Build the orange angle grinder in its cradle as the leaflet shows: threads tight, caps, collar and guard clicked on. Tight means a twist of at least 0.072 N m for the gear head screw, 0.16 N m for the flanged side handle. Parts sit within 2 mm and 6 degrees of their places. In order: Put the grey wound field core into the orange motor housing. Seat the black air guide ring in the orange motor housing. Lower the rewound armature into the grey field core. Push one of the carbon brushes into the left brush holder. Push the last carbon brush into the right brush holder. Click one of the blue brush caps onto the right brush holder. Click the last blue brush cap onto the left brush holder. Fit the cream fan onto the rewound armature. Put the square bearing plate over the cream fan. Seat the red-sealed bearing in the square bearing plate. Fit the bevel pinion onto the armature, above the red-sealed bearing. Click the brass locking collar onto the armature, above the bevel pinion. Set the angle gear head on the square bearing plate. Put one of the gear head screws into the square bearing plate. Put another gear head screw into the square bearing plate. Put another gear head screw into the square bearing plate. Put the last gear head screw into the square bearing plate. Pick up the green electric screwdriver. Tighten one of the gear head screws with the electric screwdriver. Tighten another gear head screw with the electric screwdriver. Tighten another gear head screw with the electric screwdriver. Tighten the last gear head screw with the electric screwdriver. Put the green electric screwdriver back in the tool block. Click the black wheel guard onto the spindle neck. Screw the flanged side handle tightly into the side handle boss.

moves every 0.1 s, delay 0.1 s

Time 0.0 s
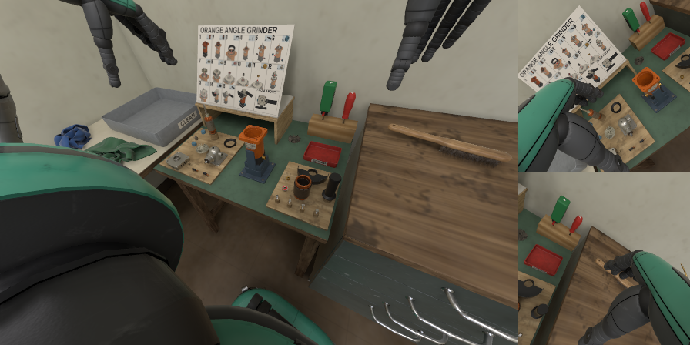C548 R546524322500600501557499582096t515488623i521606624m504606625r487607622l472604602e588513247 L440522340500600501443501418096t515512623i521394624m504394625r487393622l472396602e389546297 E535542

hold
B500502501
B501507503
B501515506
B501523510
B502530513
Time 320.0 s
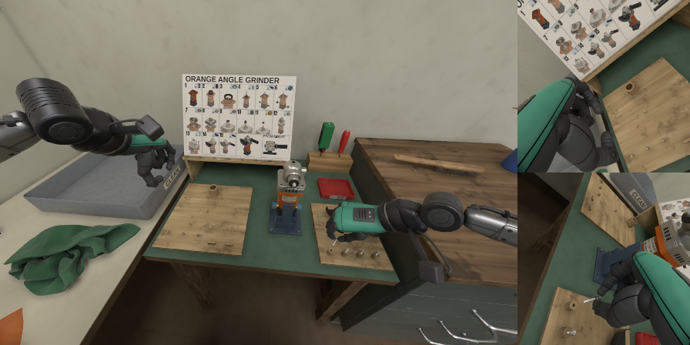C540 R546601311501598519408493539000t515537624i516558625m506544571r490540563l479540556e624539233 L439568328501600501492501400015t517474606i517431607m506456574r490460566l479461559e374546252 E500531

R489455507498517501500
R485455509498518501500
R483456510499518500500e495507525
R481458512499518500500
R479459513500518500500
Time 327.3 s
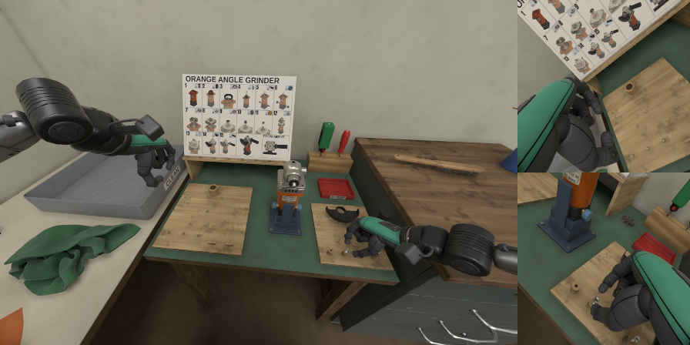C540 R559614309474596500474493596009t515530624i515563625m506544574r490540566l478539559e624532224 L439568328501600501492501400015t517474606i517431607m506456574r490460566l479461559e374546252 E500531

R500510502
R500506500500500500500
hold
R500500500
Rt500503500i500498500
Rt500506500i500496500
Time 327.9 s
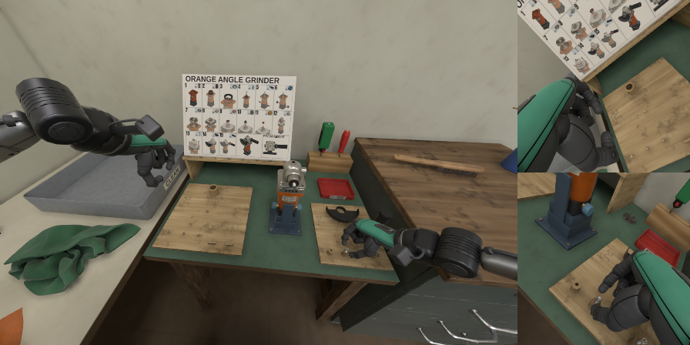C540 R559618310473596500475493596009t515530624i515563625m506544574r490540566l478539559e624535226 L439568328501600501492501400015t517474606i517431607m506456574r490460566l479461559e374546252 E500531

hold
Rt500502500
Rt500503499i500497499m500500499r500500499
Rt500501500i500499500m500499500r499500500
Rt500502500i500498500l501500500
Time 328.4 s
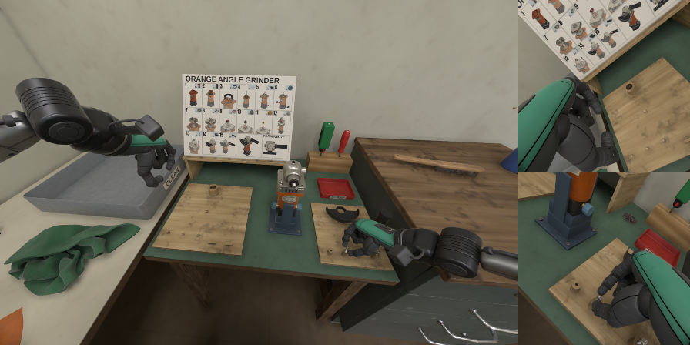C540 R559618310473596500475493596001t515535624i516559625m506544574r490540566l478539559e624535226 L439568328501600501492501400015t517474606i517431607m506456574r490460566l479461559e374546252 E500531

Ri500499500m500500498r500500499l501500499
Rt500503499i500498499r500500498l501500498
Ri500498499m500500497r500500497
Rr500501498
Rl500501499
hold
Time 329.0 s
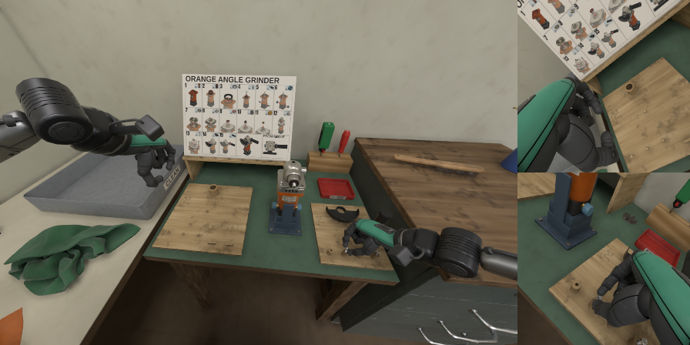C540 R559618310473596500475493596000t515537624i516558625m507543571r490541563l479539557e624535226 L439568328501600501492501400015t517474606i517431607m506456574r490460566l479461559e374546251 E500531

R500498500m500500499
R500490500
R499481500
R497477501500503500500
R494475503500506500500
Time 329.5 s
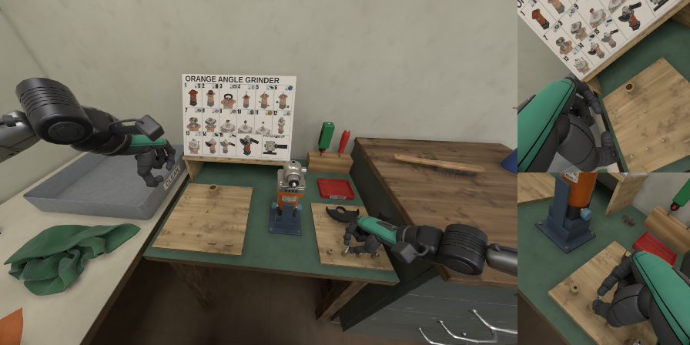C540 R559614310473596500475493597000t515537624i516558625m507544570r490541563l479540557e624533225 L439568328501600501492501400015t517474606i517431607m506456574r490460566l479461559e374546251 E500531

R490472506501510499500
R486469509501513499500
R482467512500515500500
R479465514500516500500
R477465514501516501500
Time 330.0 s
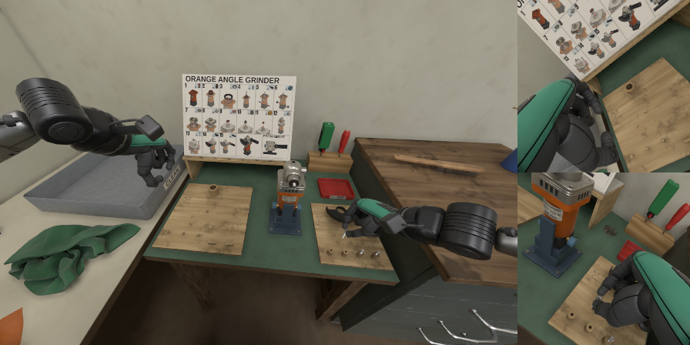C540 R553598314474596506494492600000t515537624i516558625m507544570r490541563l479540557e624533227 L439568328501600501492501400015t517474606i517431607m506456574r490460566l479461559e374546252 E500531

R476465515501517501500
R476465515501517501500e489523545
R475466515501516501500e483520551
R476469516500516501500e478518554
R476471515500515501500e473515553
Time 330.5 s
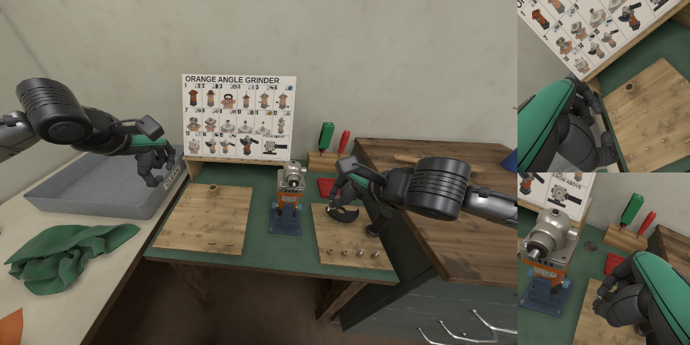C540 R538577323475595517528491595000t515537624i516558625m507544570r490541563l479540557e617547253 L439568328501600501492501400015t517474606i517431607m506456574r490460566l479461559e374546252 E500531

R477473514501514501500e470509549
R478476514501513501500
R480483512501512501500
R483489511501510501500
R489499507501506501500
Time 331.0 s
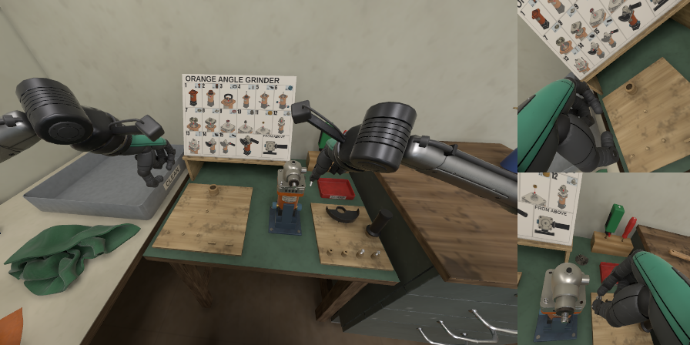C540 R527565331478595524551491585000t515537624i516558625m507544570r490541563l479540557e602550274 L439568328501600501492501400015t517474606i517431607m506456574r490460566l479461559e374546252 E500531

R494507504500503500500
R498507501500501500500
hold
hold
hold
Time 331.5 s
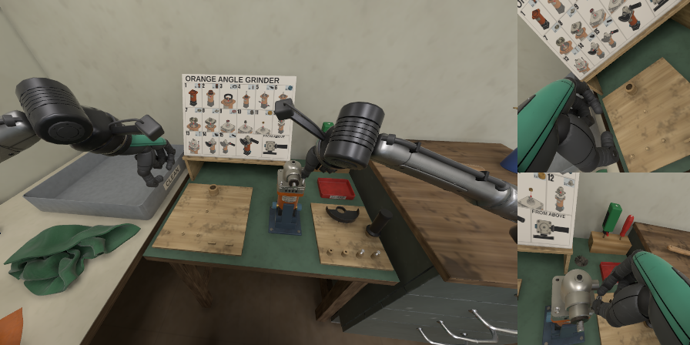C540 R525567332478594525555491583000t515537624i516558625m507544570r490541563l479540557e600551276 L439568328501600501491501400015t517474606i517431607m506456574r490460566l479461559e374546252 E500531

R501500500
R502502500501500501500
R502504499
R501504499
R500504499500500501500
R500505500
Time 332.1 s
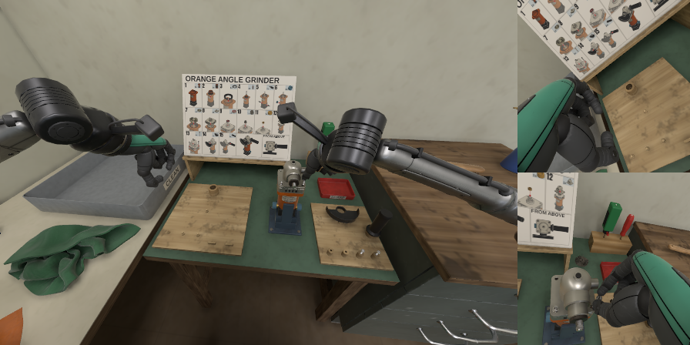C540 R525568332477594526555491583000t515537624i516558625m507544570r490541563l479540557e601552274 L439568328501600501492501400015t517474606i517431607m506456574r490460566l479461559e374546252 E500531

R500504500
R500503500
R500503500
hold
R500501500
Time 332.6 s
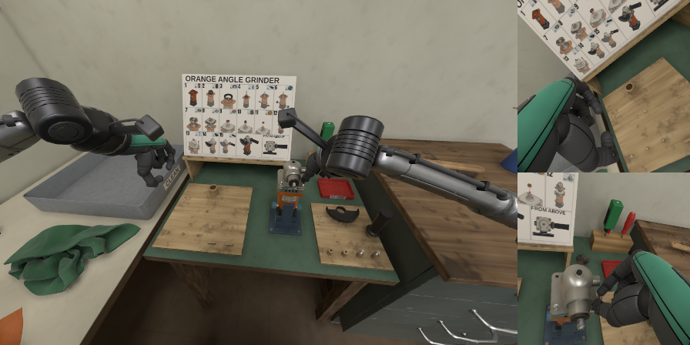C540 R525570332476594526555491583000t515537624i516558625m507544570r490541563l479540557e601552274 L439568328501600501492501400015t517474606i517431607m506456574r490460566l479461559e374546251 E500531

hold
hold
hold
Rt500501500i500499500
Rt499500500i500499500
Rt500499500i500501500
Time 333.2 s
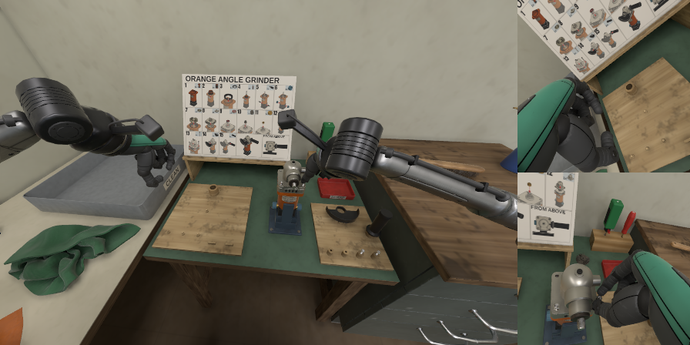C540 R525571332476594526555491583000t515537624i516558625m507544570r490541563l479540557e601553274 L439568328501600501492501400015t517474606i517431607m506456574r490460566l479461559e374546251 E500531

Rt500498500i500502500
hold
Rt500498500
Rt500498500m500500502r500500502l500500501
Rt501498500i500501500l500500502
Ri500502500m500500502l500499502
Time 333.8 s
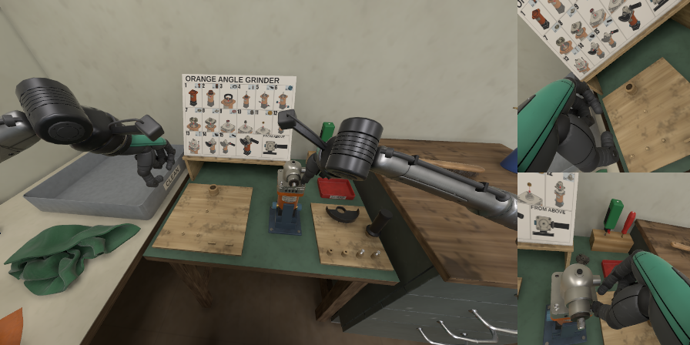C540 R525571332476594526555491583004t515533624i516560625m507543572r490541564l478540558e601553274 L439568328501600501492501400015t517474606i517431607m506456574r490460566l479461559e374546251 E500531

Rm500500502r500499501
Rt500499500i499501500r500499501
Rl501500501
Rm500500501r500500501
R500494499
R501485497
R505483495501496498500
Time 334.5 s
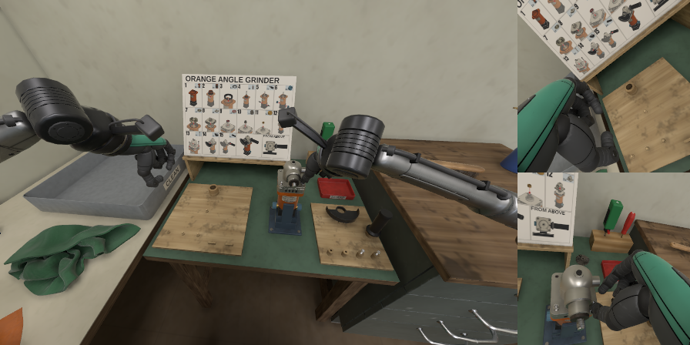C540 R525569332476594526555491583006t515532624i515562625m507543574r490540566l479539560e601552274 L439568328501600501492501400015t517474606i517431607m506456574r490460566l479461559e374546251 E500531

R512492493501489495500
R519503491502482494500t500498500i500502500
R523512487502477492500e537488454
R526517486502474491500
R527520486502472492500
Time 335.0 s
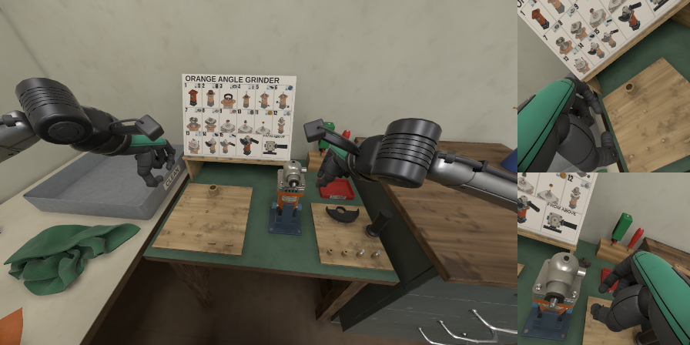C540 R534569327480595522528483595008t515530624i515563625m507543574r490540566l479539560e612548262 L439568328501600500491501400015t517474606i517431607m506456574r490460566l479461559e374546251 E500531

R526522486502471492500
R525523486501471493500
R523523487501473493500
R522522488501475494500
R521521490500476495500
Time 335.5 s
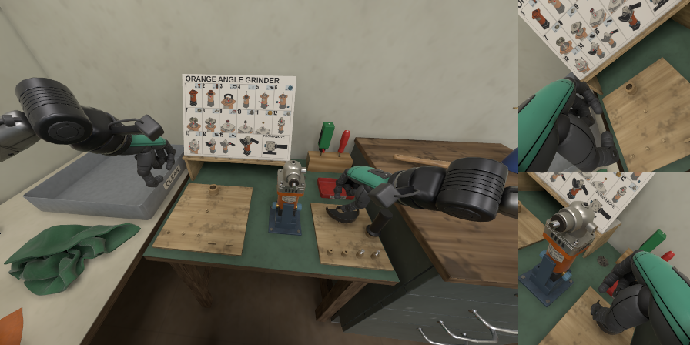C540 R548582319486598515470481594009t515530624i515563625m507543574r490540566l479539560e624535229 L439568328501600501492501400015t517474606i517431607m506456574r490460566l479461559e374546252 E500531

R520520491500477495500
R519520491500478495500
R518519491500479496500
R518520491500478496500
R518520491500477496500
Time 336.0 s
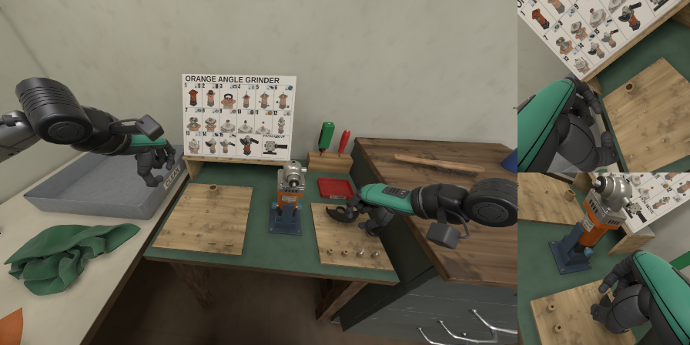C540 R558592315489599511437485576009t515530624i515563625m507543574r490540566l479539560e624531223 L439568328501600501492501400015t517474606i517431607m506456574r490460566l479461559e374546251 E500531

R518522491499476496500
R518525490499475496500
R517525491499474496500
R515524492499475496500
R510522494499481497500
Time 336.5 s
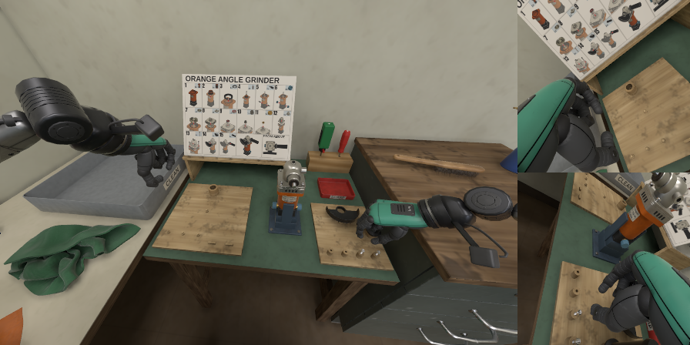C540 R567605310493600505409491541009t515530624i515563625m507543574r490540566l479539560e624533226 L439568328501600501492501400015t517474606i517431607m506456574r490460566l479461559e374546252 E500531

R506520497499489498500
R503515499499495499500
R501507500
hold
hold
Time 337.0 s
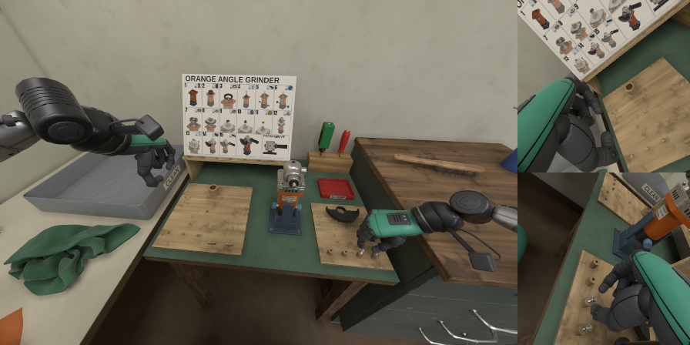C540 R570613308495600503404494527009t515530624i515563625m507543574r490540566l479539560e624538230 L439568328501600501492501400015t517474606i517431607m506456574r490460566l479461559e374546251 E500531

R498504501501499500500
R496509502
R496511502
R499510500
R500506499
hold
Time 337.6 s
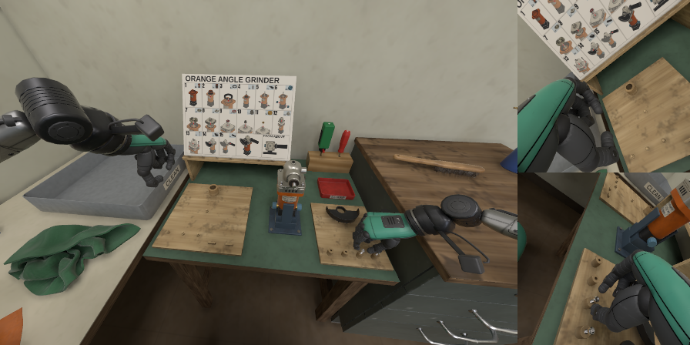C540 R569617309495600503404494526009t515530624i515563625m507543574r490540566l479539560e624540232 L439568328501600501492501400015t517474606i517431607m506456574r490460566l479461559e374546251 E500531

hold
Rt500503500i500499500
Rt500505500i500497500
hold
Rt500504500i500496500
Rt500499500i500499500
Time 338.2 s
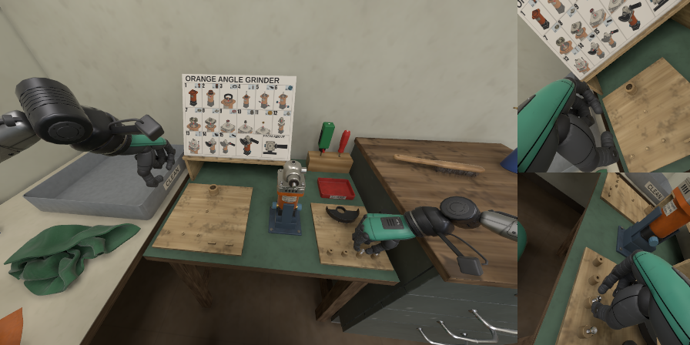C540 R569618309495600504404494526003t515534624i516561625m507543574r490540566l479539560e624540232 L439568328501600501492501400015t517474606i517431607m506456574r490460566l479461559e374546251 E500531

Rt500502499i500498499m500500499r500500499l500500499
Rt500501500i500499500m499500500r500500499l500499500
Rt500502500i500499500m500500499l500500499
Rm500500498r500500499
Ri500498500r500501498l500501498
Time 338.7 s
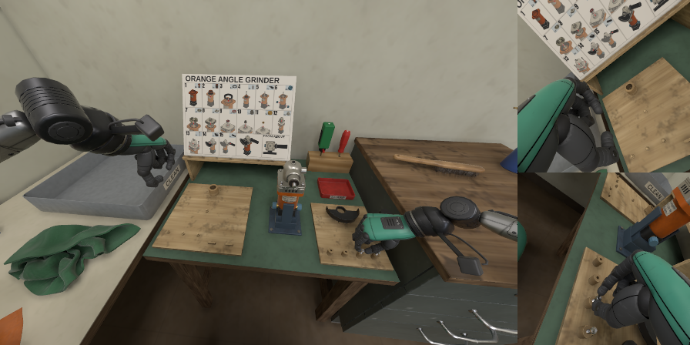C540 R569618309495600504404494526000t515536624i516559625m506543574r490540565l479539559e624540232 L439568328501600501492501400015t517474606i517431607m506456574r490460566l479461559e374546251 E500531

Rt500502500m500500498
Rm500500498r500500498
Rt500503499i500498499
R500498500i500497499r500500499l500500499
R500490500
R500481500
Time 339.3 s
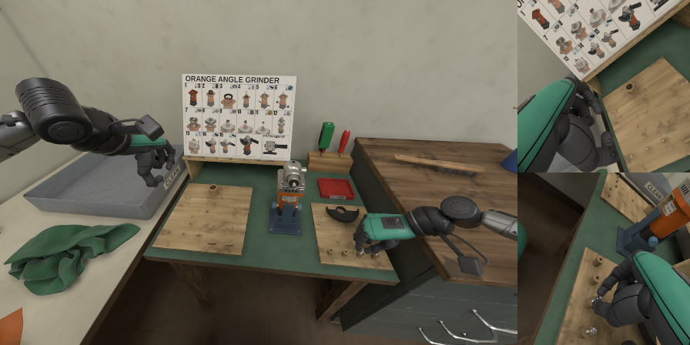C540 R569617309495600504404494526000t515537624i516558625m507544571r490541563l478540557e624540232 L439568328501600501492501400015t517474606i517431607m506456574r490460566l479461559e374546251 E500531

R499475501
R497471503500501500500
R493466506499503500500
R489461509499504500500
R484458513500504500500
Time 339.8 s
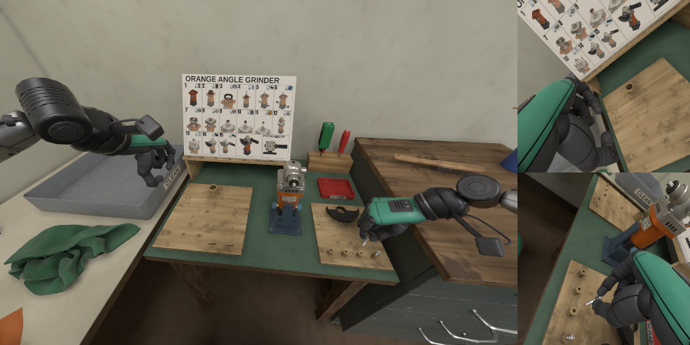C540 R567601311495600503404494529000t515537624i516557625m507544571r490541562l478540556e624536230 L439568328501600501492501400015t517474606i517431607m506456574r490460566l479461559e374546252 E500531

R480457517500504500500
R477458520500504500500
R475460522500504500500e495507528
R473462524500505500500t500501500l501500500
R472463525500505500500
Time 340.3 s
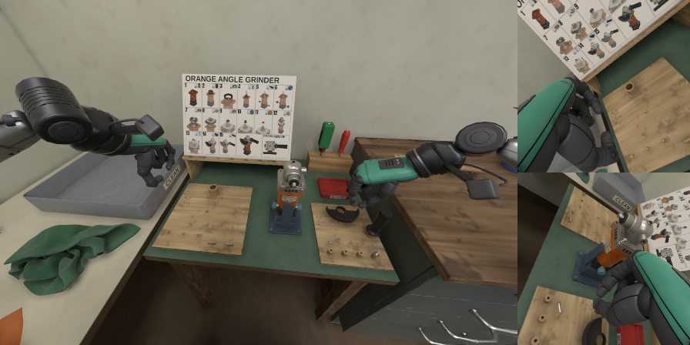C540 R555579321495600504407494536000t515539623i516555625m507544570r490541562l478540556e622539239 L439568328501600501492501400015t517474606i517431607m506456574r490460566l479461559e374546252 E500531

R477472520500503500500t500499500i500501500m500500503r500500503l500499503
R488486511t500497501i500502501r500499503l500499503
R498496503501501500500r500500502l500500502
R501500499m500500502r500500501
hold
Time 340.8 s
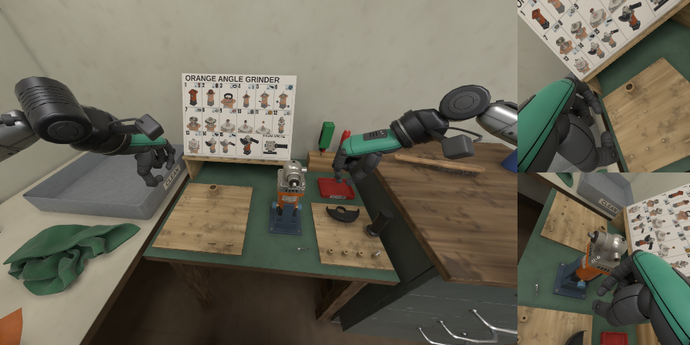C540 R547569328496600504409494540000t515536624i516557625m507544573r490540565l479539559e619541251 L439568328501600501491501400015t517474606i517431607m506456574r490460566l479461559e374546251 E500531

hold
hold
Rt500498501i499504501
Rt499486503i498515503
Rt500472502i499534501
Rt501467500i498538498
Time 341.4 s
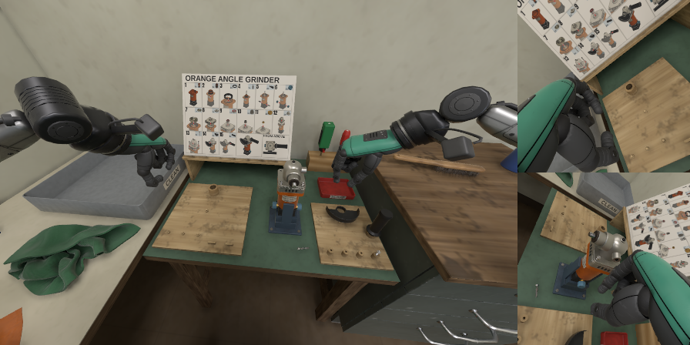C540 R547569327496600504409494540014t514527627i515568628m507544575r490540566l479539559e619541251 L439568328501600501492501400015t517474606i517431607m506456574r490460566l479461559e374546251 E500531

Rt501467496i500524497
Rt500478496i501515496
Rt500488497i502508498
Ri501508498
hold
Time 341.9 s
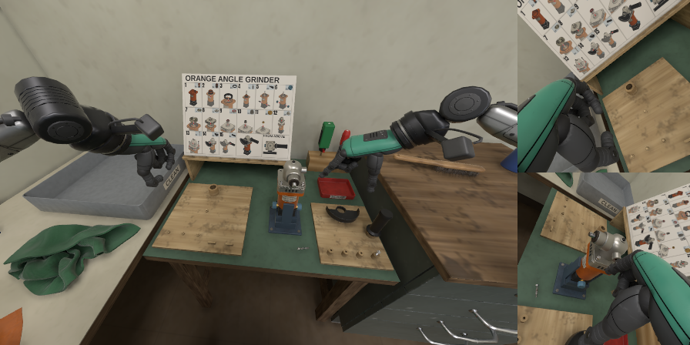C540 R547569327496600504409494540069t515489623i515602625m507544575r490540566l479539559e619541251 L439568328501600501492501400015t517474606i517431607m506456574r490460566l479461559e374546251 E500531

hold
R510499497500505500500
R521500494499510500500t500507501i500498500
R522506490499512500500t500512501i500493501
R517514488499513500500t500514500i500488501
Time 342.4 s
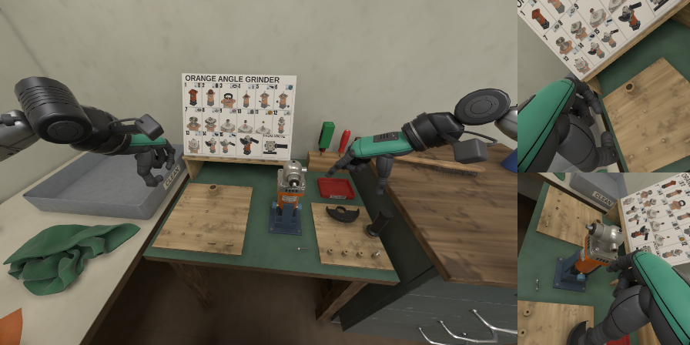C540 R553570326496600504413494549066t515492624i516603624m507544575r490540566l479539559e621539246 L439568328501600501491501400015t517474606i517431607m506456574r490460566l479461559e374546251 E500531

R509521487499513499500t500512495i500485495
R501525488499513500500t500512488i500486490
R496526489499513500500t500511484i500487483
R493525491499512499500t501509488i501489488
R490523492500511499500t501511493i501490494
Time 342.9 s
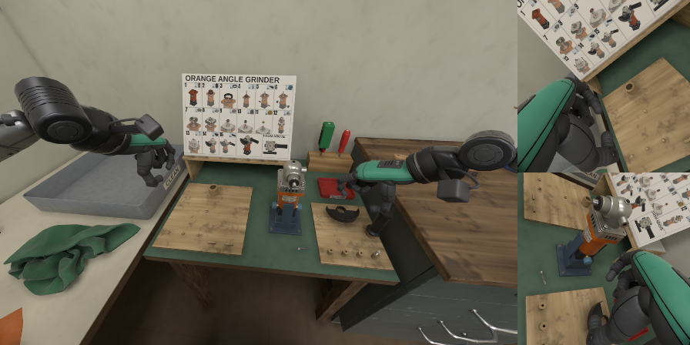C540 R555582320497600503427496569033t516514611i516579611m507544575r490540566l479539559e623537234 L439568328501600500492501400015t517474606i517431607m506456574r490460566l479461559e374546251 E500531

R490522493500510500500t501510498i501490499
R490520494500509500500t501511499i501488500
R489519495500509500500t501508500i501495500
R489519495500509500500i501495500
R489518495499509500500t500504500
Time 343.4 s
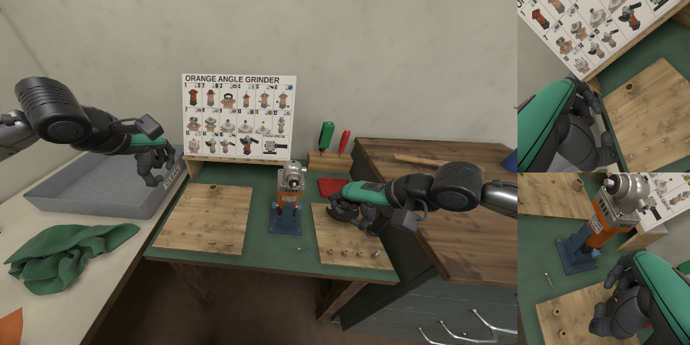C540 R550593317498600503441496581011t518529607i518565608m507544575r490540566l479539559e623538234 L439568328501600501492501400015t517474606i517431607m506456574r490460566l479461559e374546252 E500531

R488518496499509500500t499495499i500497499m500500499r500500499
R488518497500509500500t500497500i500499500r500500501
R488519496500509499500t500501500r500500501
R487519496500510499500t500501500i500499500m500500499r500500499l500500499
R486520497500511500500t500501500i500499500m500500501r499500500l500500501
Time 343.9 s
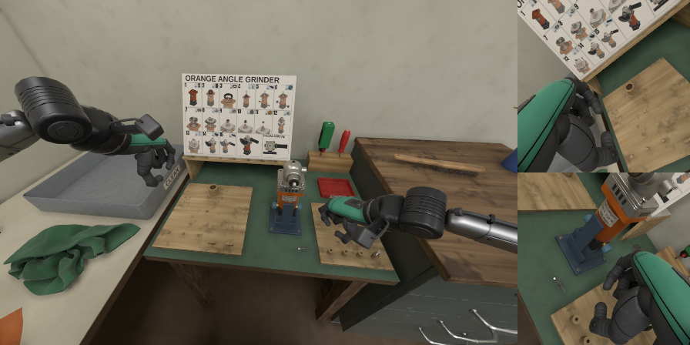C540 R543604315499600502456497590009t517529607i518562608m507544574r490540566l479539559e622543239 L439568328501600501492501400015t517474606i517431607m506456574r490460566l479461559e374546252 E500531

R484521498500511500500t500501499i500499499m500500501l501500500
R483521498500511499500t500502499i500499499m500500499r500500499l501500499
R482522498500512499500t500501500m499500500r501500500l501500500e488521521
R481523499500512500500t500502501i500501501l500500501
R482522500500512500500i500501501m500500501r500500501
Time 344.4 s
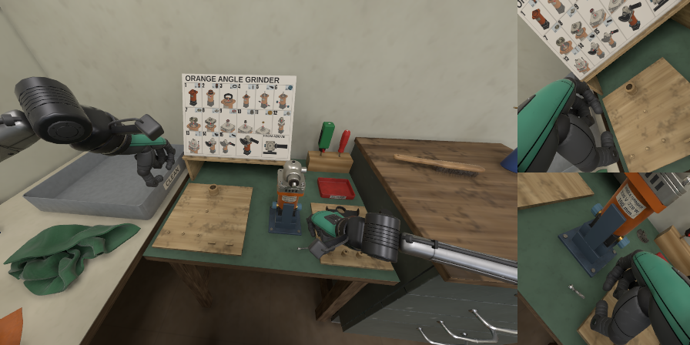C540 R534616314499600502476498597007t517531606i518561607m506543574r490540566l479539559e617554248 L439568328501600501492501400015t517474606i517431607m506456574r490460566l479461559e374546252 E500531

R484521500499510499500t500501500
R487518500500508499500
R492514500500505500500
R497511500
R500506499
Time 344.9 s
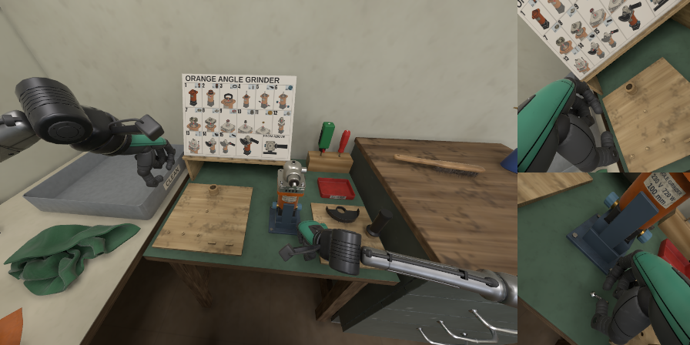C540 R528625314500600501491499600006t517532607i518562608m506543574r490540566l479539560e610565256 L439568328501600501492501400015t517474606i517431607m506456574r490460566l479461559e374546251 E500531

hold
R500500500
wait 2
R500501501
R500502503
R500503504
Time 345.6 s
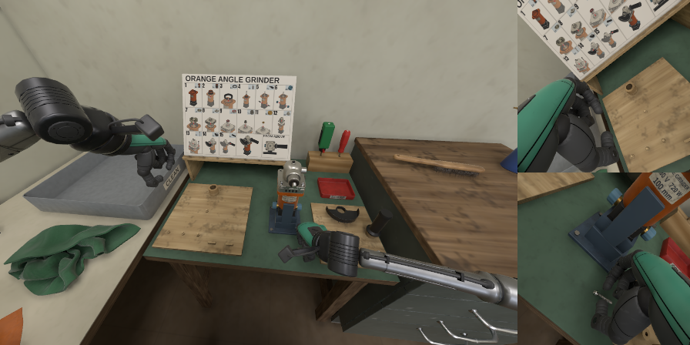C540 R528627314500600502490498600006t517532607i518562608m506543574r490540566l479539560e609565256 L439568328501600501492501400015t517474606i517431607m506456574r490460566l479461559e374546251 E500531

R500503503
R500504502
R500505501
R500505500
R500504500
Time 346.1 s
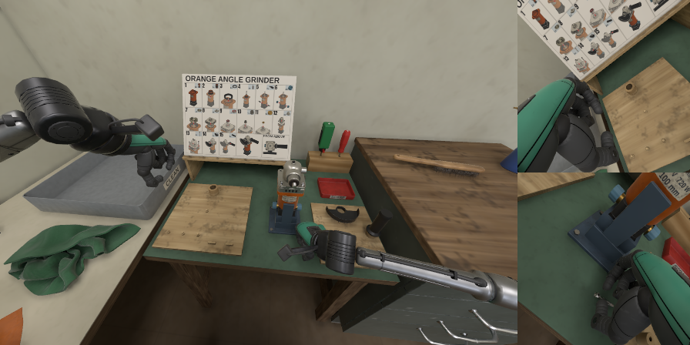C540 R528629316500600502490498600006t517532607i518562608m506543574r490540566l479539560e609566256 L439568328501600501492501400015t517474606i517431607m506456574r490460566l479461559e374546251 E500531

R500504500
R500503500
R500502500
R500502500
R500502500
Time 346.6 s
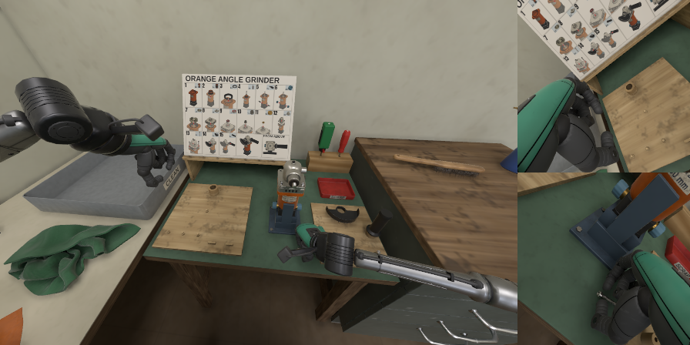C540 R528631316500600501490498600006t517532607i518562608m506543574r490540566l479539560e608567256 L439568328501600501492501400015t517474606i517431607m506456574r490460566l479461559e374546251 E500531

R500502500
Rt500503500i500497500
R500500500t500505500i500495500
hold
Ri500495500
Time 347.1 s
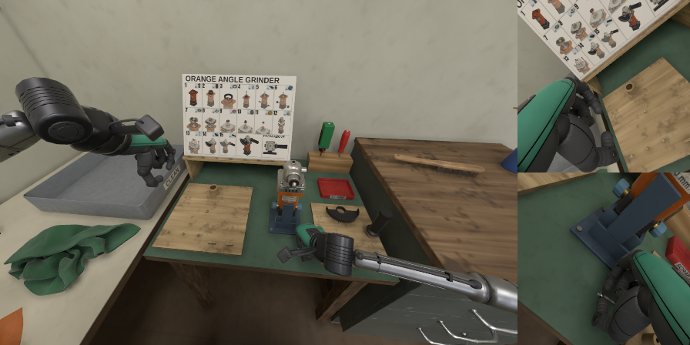C540 R528631316500600502490498600001t517535607i518559608m506543574r490540566l479539560e608567256 L439568328501600501492501400015t517474606i517431607m506456574r490460566l479461559e374546252 E500531

Ri500495500
Rt500501500
Rt500502500i501495500
Rt500503500
Rt500501500i500499500
